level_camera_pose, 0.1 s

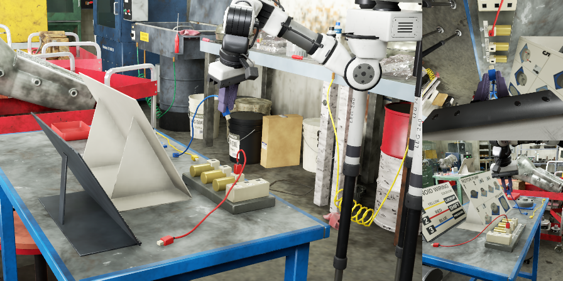R 46 298 1401, -9 95 31, -74 14 -66, 15. Base. Camera 527, 1 27 96, 100 -3 0
R511575600491595531426514434015 B500500500

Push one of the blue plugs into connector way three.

R522577594482590541423513438007
